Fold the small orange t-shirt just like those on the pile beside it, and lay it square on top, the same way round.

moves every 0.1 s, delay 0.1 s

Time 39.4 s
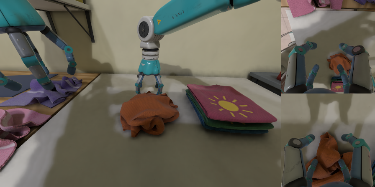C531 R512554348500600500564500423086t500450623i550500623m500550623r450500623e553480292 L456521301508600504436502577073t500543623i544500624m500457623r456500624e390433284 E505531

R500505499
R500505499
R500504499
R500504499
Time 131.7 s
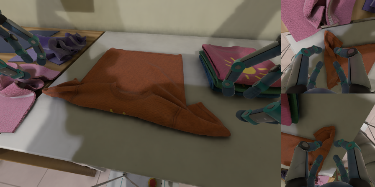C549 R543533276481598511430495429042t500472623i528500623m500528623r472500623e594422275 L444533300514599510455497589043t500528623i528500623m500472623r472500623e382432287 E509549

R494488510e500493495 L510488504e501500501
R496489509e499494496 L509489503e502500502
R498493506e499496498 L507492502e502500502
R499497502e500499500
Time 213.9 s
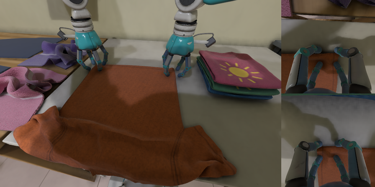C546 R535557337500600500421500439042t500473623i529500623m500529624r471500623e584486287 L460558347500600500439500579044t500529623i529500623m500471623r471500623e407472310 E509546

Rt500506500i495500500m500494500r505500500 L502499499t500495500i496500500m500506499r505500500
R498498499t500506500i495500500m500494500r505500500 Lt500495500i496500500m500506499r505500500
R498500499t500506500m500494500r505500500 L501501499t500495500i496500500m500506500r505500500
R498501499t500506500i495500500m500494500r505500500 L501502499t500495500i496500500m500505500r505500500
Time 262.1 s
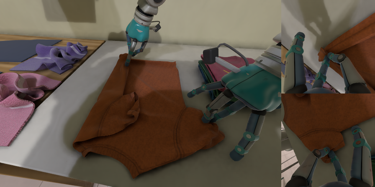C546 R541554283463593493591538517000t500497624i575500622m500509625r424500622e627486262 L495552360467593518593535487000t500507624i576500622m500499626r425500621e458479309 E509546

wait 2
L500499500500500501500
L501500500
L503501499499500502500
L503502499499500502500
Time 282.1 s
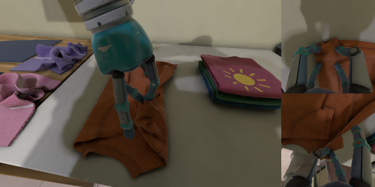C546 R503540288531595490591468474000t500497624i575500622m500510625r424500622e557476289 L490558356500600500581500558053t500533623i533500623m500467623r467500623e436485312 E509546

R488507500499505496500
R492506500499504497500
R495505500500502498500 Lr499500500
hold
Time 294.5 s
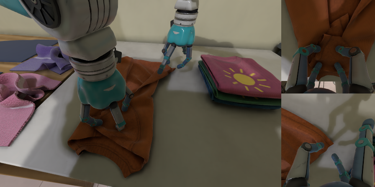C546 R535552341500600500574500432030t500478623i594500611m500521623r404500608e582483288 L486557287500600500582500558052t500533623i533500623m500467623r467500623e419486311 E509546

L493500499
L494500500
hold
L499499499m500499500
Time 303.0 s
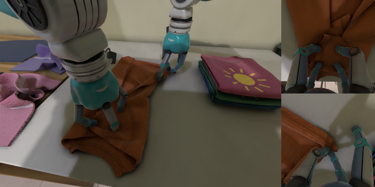C546 R531555338500600500575500433000t500496624i576500621m500509625r424500621e581485288 L483557287500600500582500558053t500533623i533500623m500467623r467500623e416485310 E509546

R498491501
R499493501500498500500
R499495500
hold
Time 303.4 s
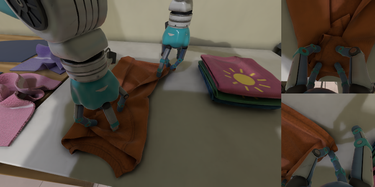C546 R531552339500600500577500436000t500496624i576500621m500509625r424500621e580483288 L483557287500600500582500558053t500533623i533500623m500467623r467500623e416485310 E509546

hold
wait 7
R499497501500499500500
R499494503501497501500
R498492504502496501500
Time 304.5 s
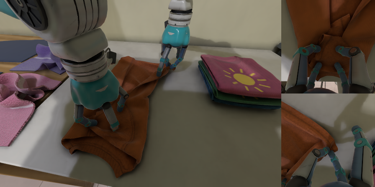C546 R530552339500600500578500437000t500496624i576500621m500509625r424500621e580483288 L483557287500600500582500558053t500533623i533500623m500467623r467500623e416485310 E509546

R498492504502496500500
R497492505502495500500
R496492505502494501500
R495493505502494501500
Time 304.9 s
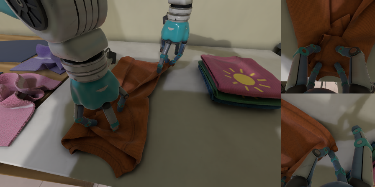C546 R529549341499600502582502442000t500496624i576500621m500509625r424500621e579481289 L483557287500600500582500558053t500533623i533500623m500467623r467500623e416485310 E509546

R495494505502494501500
R494495506503494501500
R493495506503494501500
R492495506503493501500
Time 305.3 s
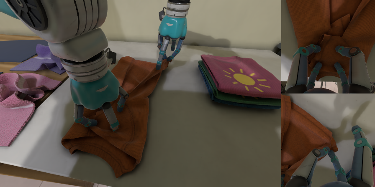C546 R527547344497600505586505450000t500496624i576500621m500509625r424500621e578480289 L483557287500600500582500558053t500533623i533500623m500467623r467500623e416485310 E509546

R492496506503493500500
R491497506503493500500
R490497505503493501500
R490498505503494501500
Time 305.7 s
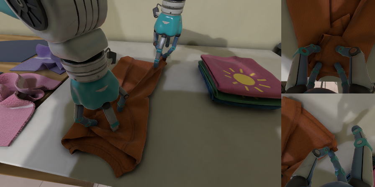C546 R524545347496599509591508460000t500496624i576500621m500508625r424500621e574480290 L483557287500600500582500558053t500533623i533500623m500467623r467500623e416485310 E509546

R490500505503494501500
R490502505503493501500
R490503505502494501500
R489504504502495501500
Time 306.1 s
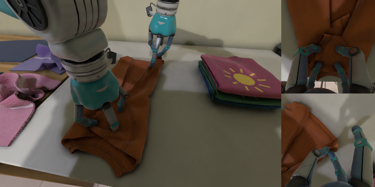C546 R519546350493599513595511470000t500496624i576500621m500508625r424500621e570480290 L483557287500600500582500558053t500533623i533500623m500467623r467500623e416485310 E509546

R490504503502495501500
R491506502502496501500
R491507502502497500500
R491508502502498500500
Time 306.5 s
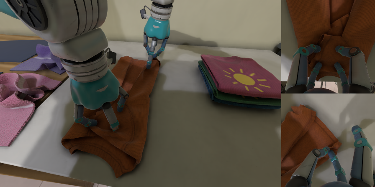C546 R515549352491598515596513477000t500496624i576500621m500508625r424500621e565482289 L483557287500600500582500558053t500533623i533500623m500467623r467500623e416486310 E509546

R493508501501498500500
R496504500
R498500499
hold
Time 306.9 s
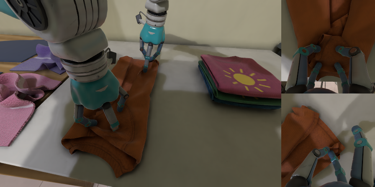C546 R512552353490598516597513480000t500496624i576500621m500508625r424500621e561484288 L483557287500600500582500558053t500533623i533500623m500467623r467500623e416486310 E509546

hold
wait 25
R500499500t500524482m500466472
R500500500t500516488i505500498m500475481r495500498
Rt500498496i513500493m500495493r487500493
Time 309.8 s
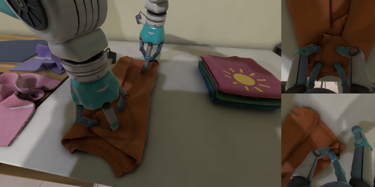C546 R512552353490598516597513480000t500496624i576500621m500508625r424500621e561484288 L483557287500600500582500558053t500533623i533500623m500467623r467500623e416485310 E509546

R500500499t500486499i516500490m500510498r484500490
Rt500484500i514500491m500513500r487500491
R499499500t500486501i510500493m500514502r489500492
R498498500t500495500i506500495m500507501
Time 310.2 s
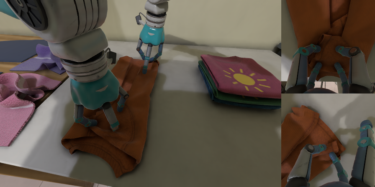C546 R512553353490598516597513480020t500482623i592500612m500516622r409500612e560484288 L483557287500600500582500558053t500533623i533500623m500467623r467500623e416485310 E509546

R497498500
R497497499t500501500
R497497499i503500498
R498496500
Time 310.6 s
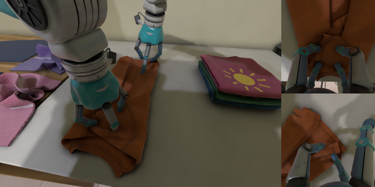C546 R511552353490598516597513480027t500480623i594500610m500520623r403500608e559484288 L483557287500600500582500558053t500533623i533500623m500467623r467500623e416485310 E509546

R499494500i502500498
R500490499
R502488499501501499500
R503488499
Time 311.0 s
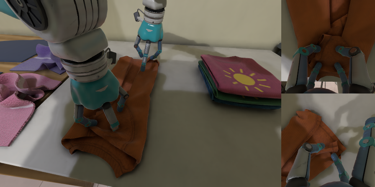C546 R510550353491598517597513479026t500480623i596500608m500520623r403500608e559483288 L483557287500600500582500558053t500533623i533500623m500467623r467500623e416485310 E509546

R504490500
R506493500500500499500
R507496499499500498500
R510497499498500498500
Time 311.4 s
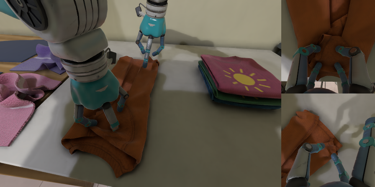C546 R512547353492598517597511479026t500480623i596500608m500520623r403500608e562481289 L483557287500600500582500558053t500533623i533500623m500467623r467500623e416485310 E509546

R513497499498500498500
R515498499
R515499499499500499500
R514498499499500499500
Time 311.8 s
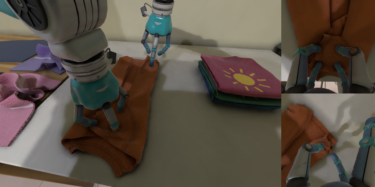C546 R518546353495599515597508479026t500480623i596500608m500520623r403500608e565480290 L483557287500600500582500558053t500533623i533500623m500467623r467500623e416485310 E509546

R512498498499500499500
R508499499
hold
hold
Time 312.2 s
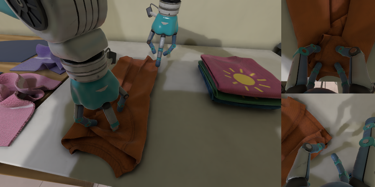C546 R523546353496599513597507478026t500480623i596500608m500520623r403500608e569480290 L483557287500600500582500558053t500533623i533500623m500467623r467500623e416485310 E509546

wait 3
R499500499
R499503499501499501500
R499505499501499502500
R499506500501500502500
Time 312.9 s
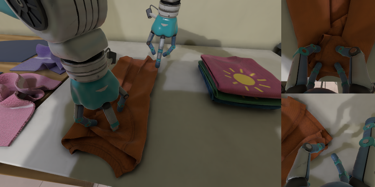C546 R522548353495599514598508479026t500480623i596500608m500520623r403500608e569480290 L483557287500600500582500558053t500533623i533500623m500467623r467500623e416485310 E509546

R499506500501500503500
R498506500
R497505501501500503500
R495505500501500503500
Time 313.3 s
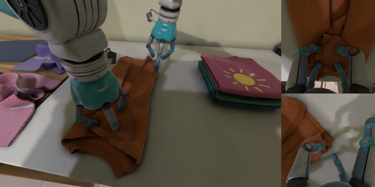C546 R522551353491598515597512480026t500480623i596500608m500520623r403500608e570483289 L483557287500600500582500558053t500533623i533500623m500467623r467500623e416485310 E509546

R495504500501500503500
R493504501501499503500
R491504501
R490503502500500502500
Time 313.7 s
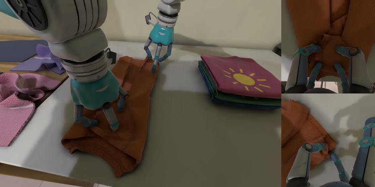C546 R519553354487598516597516481026t500480623i596500608m500520623r403500608e569485289 L483557287500600500582500558053t500533623i533500623m500467623r467500623e416485310 E509546

R490501502501500503500
R490501502501500503500
R490500502501500503500
R490500502501500503500
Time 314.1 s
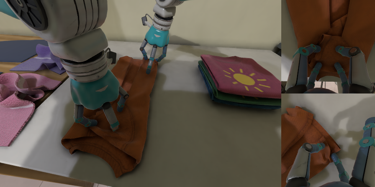C546 R514555355483597517596521480026t500480623i596500608m500520623r403500608e564486288 L483557287500600500582500558053t500533623i533500623m500467623r467500623e416485310 E509546

R491499503501500502500
R491499502501500502500
R490499502501500502500
R491499502501500502500
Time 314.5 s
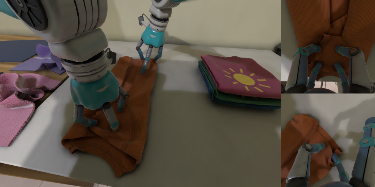C546 R510555357479596518595524481026t500480623i596500608m500520623r403500608e560487288 L483557287500600500582500558053t500533623i533500623m500467623r467500623e416485310 E509546

R491498502501500502500
R492499501501500502500
R493499500501500502500
R493499499
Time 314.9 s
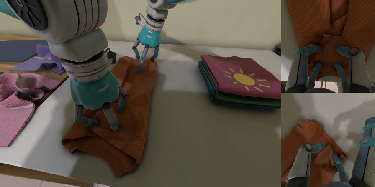C546 R507555358476595520594527481026t500480623i596500608m500520623r403500608e556488287 L483557287500600500582500558053t500533623i533500623m500467623r467500623e416485310 E509546

R494499499501500501500
R495499499
R498499499
hold
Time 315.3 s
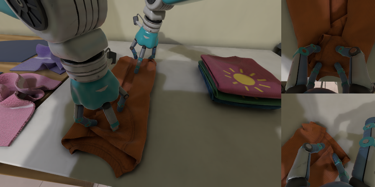C546 R504556358475595520594529481026t500480623i596500608m500520623r403500608e554488286 L483557287500600500582500558053t500533623i533500623m500467623r467500623e416485310 E509546

hold
hold
R500496501501500500500 L500495499500499500500
R501494502 L499492499501498500500
R502492503501500499500 L499489500501497500500
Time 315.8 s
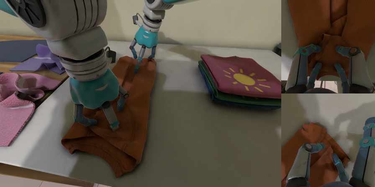C546 R504555358475595521594529482026t500480623i596500608m500520623r403500608e554488286 L483556287500600500581500558053t500533623i533500623m500467623r467500623e416485310 E509546

R502491503 L499488500500497500500
R502491502501500499500 L499488500500496500500
R503492502 L500488500500496500500
R503492501500503500500 L499488500500494501500
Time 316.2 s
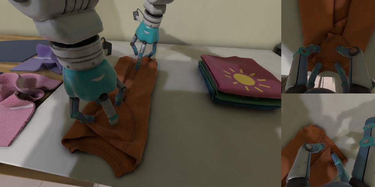C546 R505552360476595522594528482026t500480623i596500608m500520623r403500608e554486287 L482551287500600500578500563053t500533623i533500623m500467623r467500623e415483310 E509546

R503491500499507500500 L498488501500492500500
R503491499498511499500 L497488503501489500500
R504492497496515499500 L495489506501487500500
R505492496495517500500 L494490509500486500500
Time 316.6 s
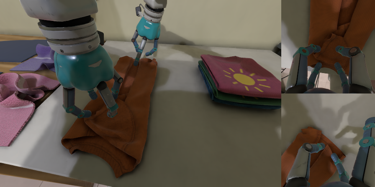C546 R506549360480595523591527470026t500480623i596500608m500520623r403500608e556484288 L481547289500600501568500573053t500533623i533500623m500467623r467500623e414481311 E509546

R506492496496517500500 L493490512500485500500
R506493495496517500500 L492491514500485500500
R506493494495517500500 L491491516500486500500
R506494494495516500500 L490492517500487500500
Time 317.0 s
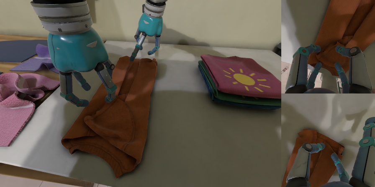C546 R509546358485597520580524445026t500480623i596500608m500520623r403500608e558482289 L478543295500600500551500586053t500533623i533500623m500467623r467500623e409478310 E509546

R506495493496515500500 L490493517500487500500
R506495492497513500500 L490495517500488500500
R506495493497512500500 L491495517501490500500
R505496493497511500500 L491496515501491500500
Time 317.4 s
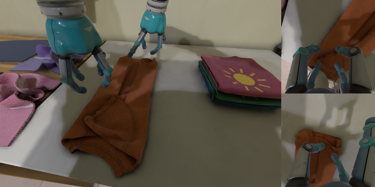C546 R512544355489598518566520428026t500480623i596500608m500520623r403500608e561480289 L474541303500600500533500594053t500533623i533500623m500467623r467500623e403476308 E509546

R504497493497509500500 L493497512500492500500
R503498496498505500500 L496497507
hold
hold
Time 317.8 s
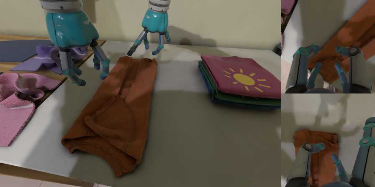C546 R514544353491598515558517420026t500480623i596500608m500520623r403500608e563479290 L472540307500600500525500597053t500533623i533500623m500467623r467500623e400475307 E509546

L500499499
Lr499500500
Lt500506502i509500502m500494502r491500502
Lt500517503i526500502m500482503r474500502
Lt500528502i551500492m500472502r449500493
Lt500530499i548500488m500467498r453500488
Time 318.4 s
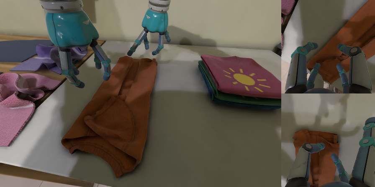C546 R514544353491598515558517420026t500480623i596500608m500520623r403500608e563479290 L472540307500600500525500597074t500544626i548500626m500456626r451500626e400475307 E509546

Lt500521498i533500487r467500487
Lt500512498i515500492r487500492
Lt500507498i508500494r491500493
Li506500495r492500494
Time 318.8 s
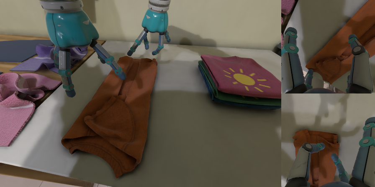C546 R514544353491598515558517420026t500480623i596500608m500520623r403500608e563479290 L472540307500600500525500597126t500571624i590500613m500429624r411500614e400475307 E509546

R500498499500501500500t500497500m500503500 L500498500500499500500t500497499i506500495m500504500
R500498498500504500500 L500498503500497500500t500488500i504500497m500512500
R501498498500507500500 L500499507500495500500t500488500
R502498498499509500500 L500499509500494500500t500489500m500510500
